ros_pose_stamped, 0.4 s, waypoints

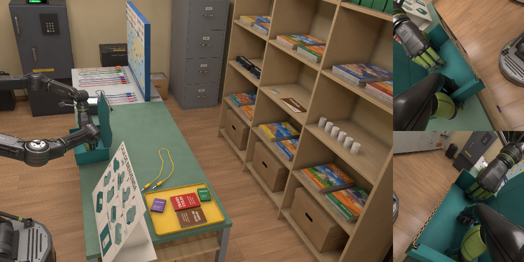R 533 -38 867, 1 1 -100, -3 100 1, 66, tips 18 4 124, 21 86 125, 4 84 125, -12 87 121, -27 90 109. L 518 141 875, -3 26 -97, -7 96 26, 5, tips 16 -42 123, 21 -62 124, 4 -63 123, -12 -62 121, -28 -66 109. Base. Camera 480 -1515 1899, 35 78 -52, 93 -36 7
right_pose: {position: {x: 0.5333, y: -0.0383, z: 0.8665}, orientation: {x: -0.015, y: 1.000, z: 0.005, w: 0.005}}
right_gripper: {position: 0.0657}
right_thumb: {thumb_x: 0.0177, thumb_y: 0.0042, thumb_z: 0.1237}
right_index: {index_x: 0.0209, index_y: 0.0861, index_z: 0.1250}
right_middle: {middle_x: 0.0041, middle_y: 0.0839, middle_z: 0.1247}
right_ring: {ring_x: -0.0125, ring_y: 0.0874, ring_z: 0.1212}
right_little: {little_x: -0.0274, little_y: 0.0898, little_z: 0.1090}
left_pose: {position: {x: 0.5175, y: 0.1411, z: 0.8753}, orientation: {x: 0.036, y: -0.991, z: -0.129, w: 0.008}}
left_gripper: {position: 0.0049}
left_thumb: {thumb_x: 0.0155, thumb_y: -0.0424, thumb_z: 0.1228}
left_index: {index_x: 0.0215, index_y: -0.0616, index_z: 0.1237}
left_middle: {middle_x: 0.0044, middle_y: -0.0631, middle_z: 0.1226}
left_ring: {ring_x: -0.0121, ring_y: -0.0624, ring_z: 0.1205}
left_little: {little_x: -0.0277, little_y: -0.0655, little_z: 0.1093}
base: {forward: 0.0000, left: 0.0000, turn_left: 0.000}

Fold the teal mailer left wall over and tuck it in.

right_pose: {position: {x: 0.5317, y: -0.0410, z: 0.8529}, orientation: {x: -0.018, y: 1.000, z: 0.008, w: 0.001}}
right_gripper: {position: 0.0645}
right_thumb: {thumb_x: 0.0146, thumb_y: 0.0069, thumb_z: 0.1239}
right_index: {index_x: 0.0212, index_y: 0.0861, index_z: 0.1252}
right_middle: {middle_x: 0.0040, middle_y: 0.0866, middle_z: 0.1255}
right_ring: {ring_x: -0.0125, ring_y: 0.0876, ring_z: 0.1212}
right_little: {little_x: -0.0272, little_y: 0.0900, little_z: 0.1093}
left_pose: {position: {x: 0.5161, y: 0.1476, z: 0.8639}, orientation: {x: 0.034, y: -0.989, z: -0.140, w: 0.013}}
left_gripper: {position: 0.0000}
left_thumb: {thumb_x: 0.0190, thumb_y: -0.0679, thumb_z: 0.1098}
left_index: {index_x: 0.0204, index_y: -0.0501, index_z: 0.1198}
left_middle: {middle_x: 0.0044, middle_y: -0.0622, middle_z: 0.1224}
left_ring: {ring_x: -0.0126, ring_y: -0.0610, ring_z: 0.1200}
left_little: {little_x: -0.0277, little_y: -0.0652, little_z: 0.1093}
